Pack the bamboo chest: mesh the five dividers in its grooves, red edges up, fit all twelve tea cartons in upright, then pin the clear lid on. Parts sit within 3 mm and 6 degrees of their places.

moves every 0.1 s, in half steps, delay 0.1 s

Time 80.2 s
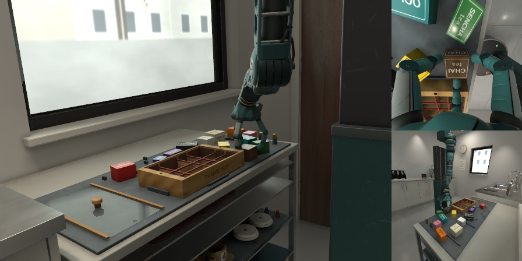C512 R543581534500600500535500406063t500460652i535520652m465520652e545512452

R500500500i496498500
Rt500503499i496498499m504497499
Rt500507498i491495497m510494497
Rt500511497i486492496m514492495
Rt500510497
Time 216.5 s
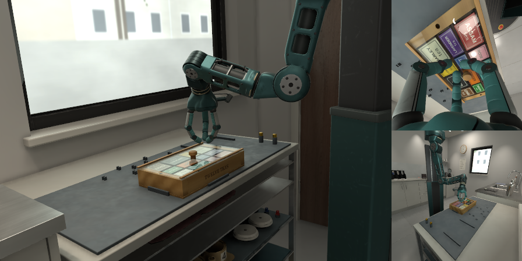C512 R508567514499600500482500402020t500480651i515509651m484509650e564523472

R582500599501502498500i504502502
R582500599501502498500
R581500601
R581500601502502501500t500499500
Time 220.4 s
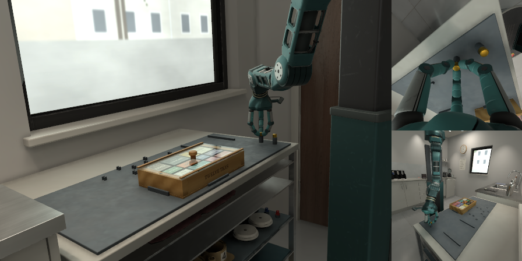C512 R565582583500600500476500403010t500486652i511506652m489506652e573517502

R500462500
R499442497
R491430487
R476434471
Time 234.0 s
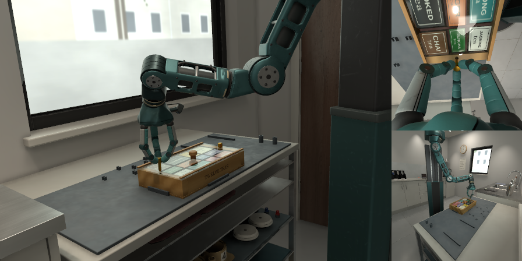C512 R474568474501600499527499404009t500488652i511506652m488507652e543517463

R500506500
R500506500
R500508500
R500508500
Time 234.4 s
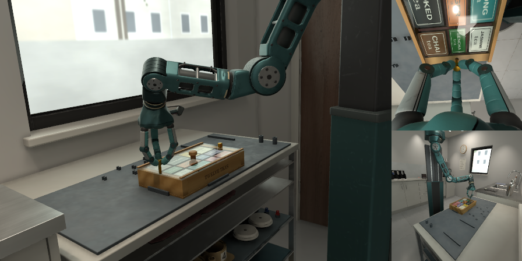C512 R474570474501600499527499404009t500488652i511506652m488507652e543517463

R502506501
hold
hold
hold
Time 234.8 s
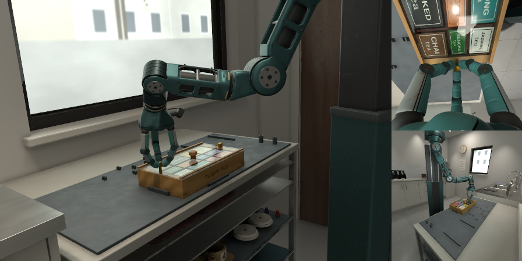C512 R474571474501600499527499404009t500488652i511506652m488507652e544517463

R500506500
R500512500
R500514500
R500512500
R500512500
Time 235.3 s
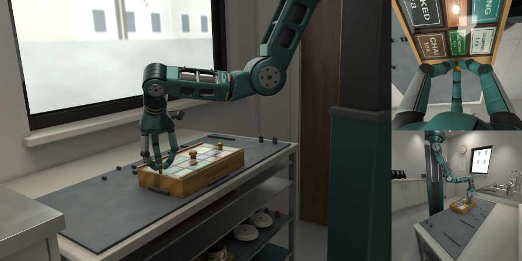C512 R474573474501600499527499404009t500488652i511506652m488507652e544517463

R500512500t500510495i486492491m514492491
R500506500t500503499i495497498m505497498
R500500500t500499500i501500500m499500500
Rt500499500i501501500
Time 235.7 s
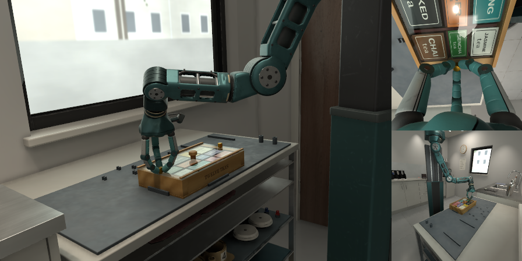C512 R474575474501600499527499404010t500487652i511506652m487507652e544517463

Rt500498500i502501500m499501500
Rt500498500i502501500m498501500
Rt500495500i505503500m496502500
Rt500494500i506503500
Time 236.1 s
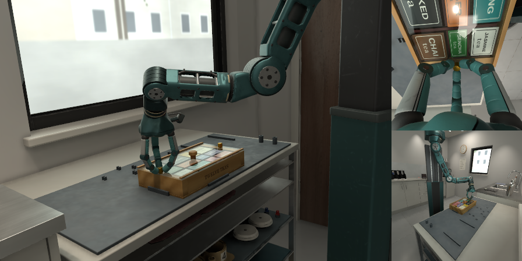C512 R474575474501600499527499404015t500485652i513508652m485509653e544517463

Rt500494500m498501500
R500498500t500493500i504502500m498501500
R500494500t500488500i507504500m494504500
R500480500t500486500i511506500m489506500
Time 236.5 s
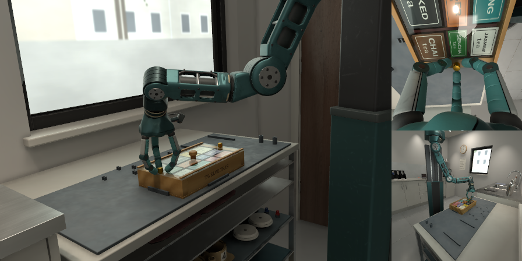C512 R474575474501600499527499404026t500478652i518511652m482510653e544517463

R500454500t500486500i514508500m485509500
R502430495t500487500i514508500m485509500
R507412484i510506500
R514408469
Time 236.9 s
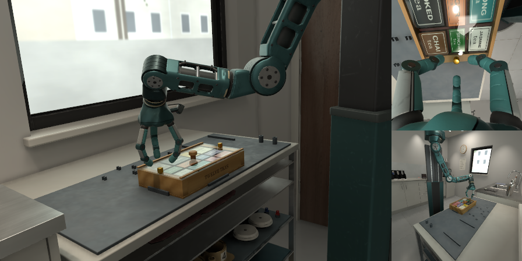C512 R474566473501600499527499404058t500461652i532518652m468518653e544517463

R520420452500500500500
R522442451
R517468464
R509486480501500498500
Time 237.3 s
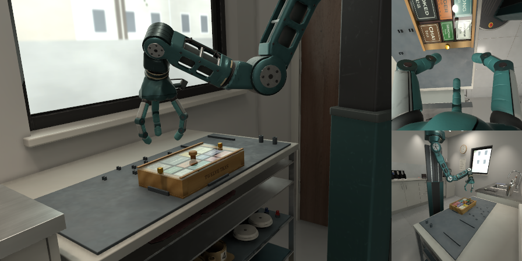C512 R478550465500600500527500404070t500457652i537521652m463522653e543517460

R504496491
hold
hold
hold
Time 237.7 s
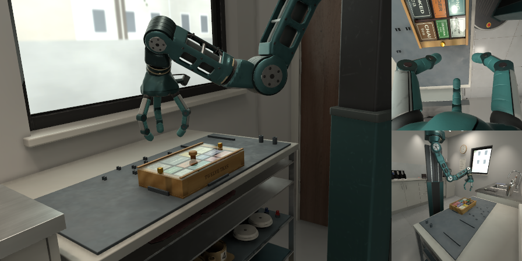C512 R479548462500600500527500404070t500457652i537521652m463522653e543516458

hold
hold
hold
hold
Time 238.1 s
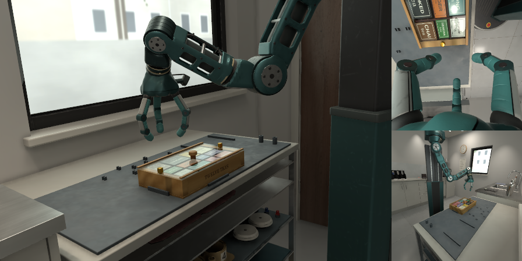C512 R479548462501600500527500404070t500457652i537521652m463522653e543516458

hold
hold
hold
hold
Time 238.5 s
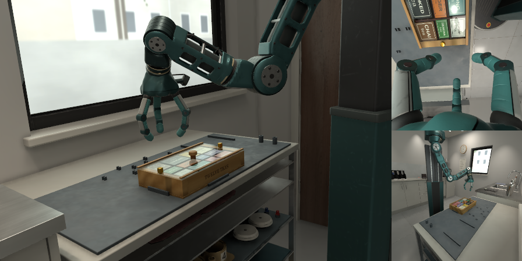C512 R479548462501600500527500404070t500457652i537521652m463522653e543516458

done
